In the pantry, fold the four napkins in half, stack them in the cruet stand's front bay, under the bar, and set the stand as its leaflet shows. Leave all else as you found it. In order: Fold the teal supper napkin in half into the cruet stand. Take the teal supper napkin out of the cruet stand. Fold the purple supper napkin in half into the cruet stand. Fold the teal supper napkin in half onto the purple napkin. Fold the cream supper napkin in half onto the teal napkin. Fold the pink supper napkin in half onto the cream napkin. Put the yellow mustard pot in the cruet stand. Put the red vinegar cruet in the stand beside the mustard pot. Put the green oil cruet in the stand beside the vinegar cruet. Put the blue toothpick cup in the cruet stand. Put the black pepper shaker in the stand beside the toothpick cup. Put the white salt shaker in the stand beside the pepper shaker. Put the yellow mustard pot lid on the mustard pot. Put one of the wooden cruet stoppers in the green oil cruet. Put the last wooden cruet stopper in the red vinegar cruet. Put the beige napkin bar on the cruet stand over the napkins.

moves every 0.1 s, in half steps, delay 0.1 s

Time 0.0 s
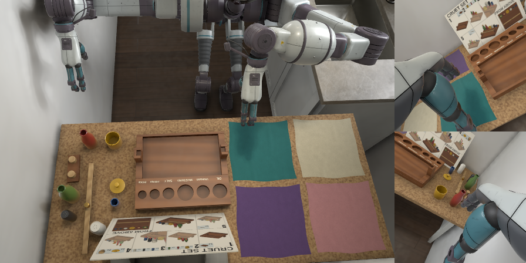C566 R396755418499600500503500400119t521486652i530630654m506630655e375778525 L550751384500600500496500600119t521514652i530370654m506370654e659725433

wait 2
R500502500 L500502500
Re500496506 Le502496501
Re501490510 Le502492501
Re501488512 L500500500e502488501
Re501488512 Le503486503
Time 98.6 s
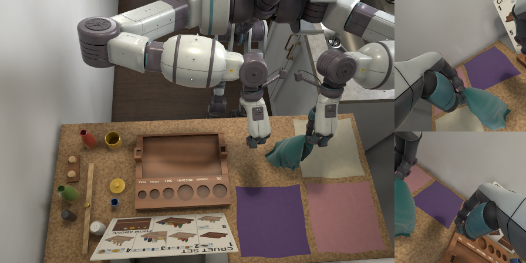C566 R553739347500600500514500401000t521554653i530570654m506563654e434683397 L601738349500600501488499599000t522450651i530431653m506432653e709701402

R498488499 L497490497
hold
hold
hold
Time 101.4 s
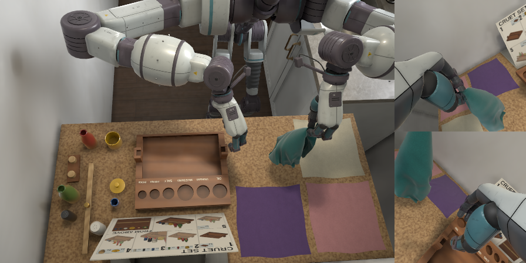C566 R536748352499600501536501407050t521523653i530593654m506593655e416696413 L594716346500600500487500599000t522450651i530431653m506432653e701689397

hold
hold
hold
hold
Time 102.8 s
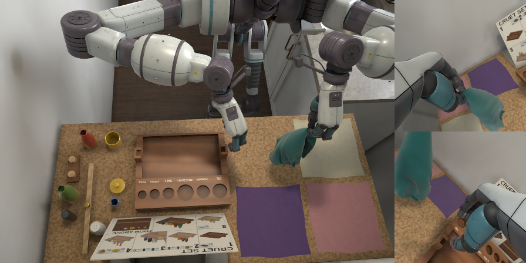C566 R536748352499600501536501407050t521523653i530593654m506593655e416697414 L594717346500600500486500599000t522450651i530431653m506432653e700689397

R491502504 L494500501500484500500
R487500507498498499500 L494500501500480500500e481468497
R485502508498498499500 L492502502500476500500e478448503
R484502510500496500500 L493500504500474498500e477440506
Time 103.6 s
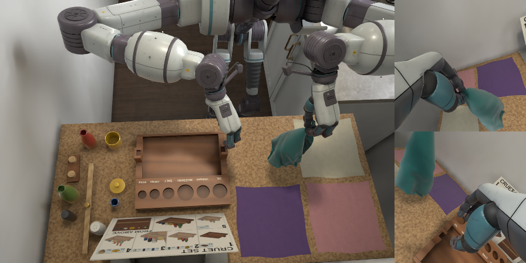C566 R531749355500600500539500408050t521523653i530593654m506593655e411700421 L592717347500600500456500590000t522450651i530431653m506432653e691672396

R485502508 L492500502500474500500e468462498
R484500508500498500500 L492500502500474500500e469476491
R484502508500498500500 L494502501500474498500e468480489
R484504508 L492502502500474498500e466468496
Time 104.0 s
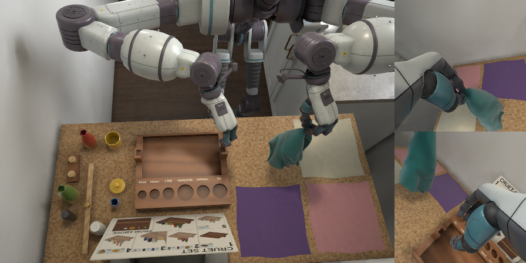C566 R528749357500600500541500409050t521523653i530593654m506593655e408702425 L591717347500600500439500579000t522450651i530431653m506432653e685666395

R484502508500498498500 L492500502500474500500e466456504
R484502508500496498500 L493498504500472500500e465462501
R484502510500496500500 L493500504502472500500e469478493
R486504510 L492502502502474500500e468486489
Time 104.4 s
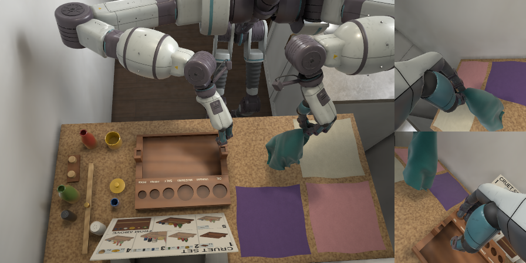C566 R524750359500600500543500410050t521523653i530593654m506593655e406704430 L589717348500600499424500565000t522450651i530431653m506432653e678659395

R485502508500498500500 L494502500500474500500e467474498
R485502506500496500500 L494502501500474498500e463460507
R484502508 L493500504500474498500
R485502508500498500500 L493500504500478500500
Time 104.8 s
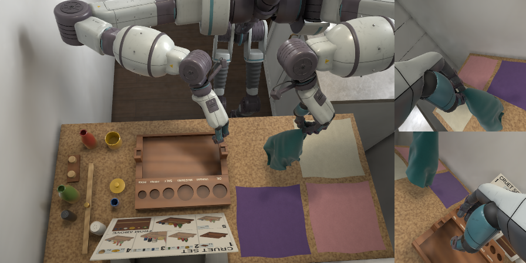C566 R521750360500600500545500411050t521523653i530593654m506593655e404706434 L588718348500600500413500550000t522450651i530431653m506432653e671654395

R489500505 L496500501500482500500e481490497
R495502503 L498502499502488500500
L498500499502492500500
R498500500 L500500500
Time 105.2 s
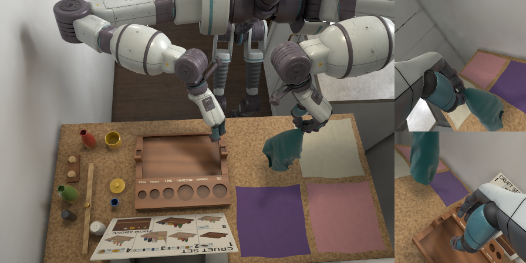C566 R519751361500600500546500411050t521523653i530593654m506593655e403707437 L587718348500600500408500539000t522450651i530431653m506432653e668652394

hold
hold
hold
hold
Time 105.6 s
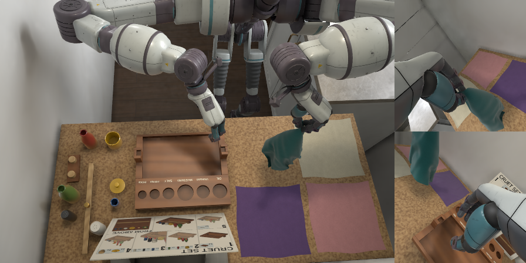C566 R519750361500600500546500411050t521523653i530593654m506593655e402707437 L587718348500600500408500538000t522450651i530431653m506432653e668652394

hold
hold
hold
hold
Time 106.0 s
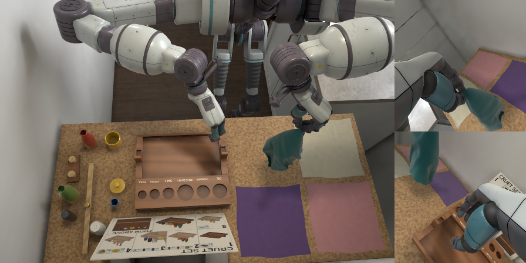C566 R519750361500600500546500411050t521523653i530593654m506593655e402707437 L587718348500600500408500538000t522450651i530431653m506432653e668652394

hold
hold
hold
hold
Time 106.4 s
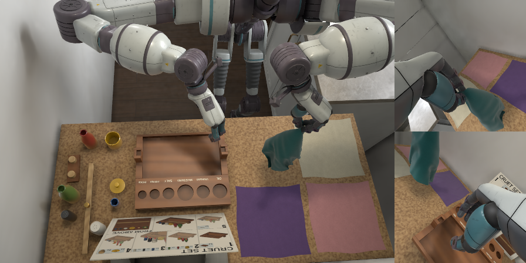C566 R519750361500600500546500411050t521523653i530593654m506593655e402707437 L587718348500600500408500538000t522450651i530431653m506432653e668652394

hold
hold
hold
hold
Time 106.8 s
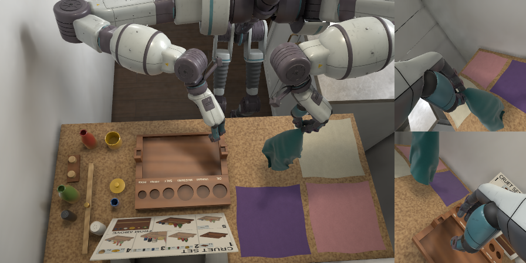C566 R519750361500600500546500411050t521523653i530593654m506593655e402707437 L587718348500600500408500538000t522450651i530431653m506432653e668652394

hold
L498500499498502500500
R498500500 L498500499498506500500
R496500501 L495502497500512500500
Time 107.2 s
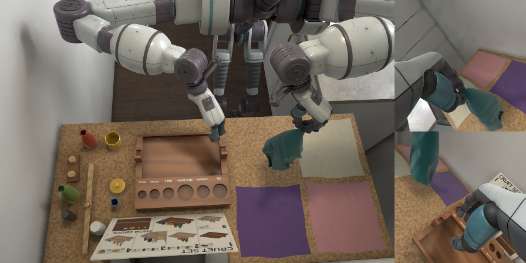C566 R519750361500600500546500411050t521523653i530593654m506593655e402707437 L587718348500600500408500540000t522450651i530431653m506432653e668652395

R494502501 L493502496500518500500
R492502500 L488502493500524500500
R490502501 L487504491500530500500
R490502501500502500500 L487504491500532500500
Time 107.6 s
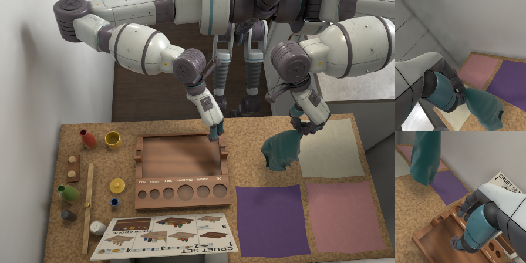C566 R517751362500600500546500411050t521523653i530593654m506593655e402707439 L584718347500600500416500555000t522450651i530431653m506432653e670654394

R490502501 L485504491498532500500
R492502500 L485504491498532500500e516506504
R492502500500502500500 L487504491500532502500
R490502502 L487502491500532502500
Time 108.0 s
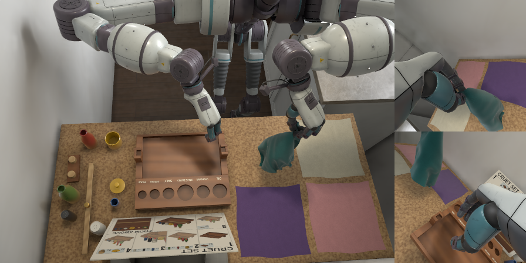C566 R515751362500600500544500410050t521523653i530593654m506593655e401708440 L581719345501600500431500573000t522450651i530431653m506432653e673656394

R490500502 L487504491499532502500
R490502501500502500500 L486504493498532500500
R490502501 L486504493500532500500
R490502501 L485506491500532502500e519512503
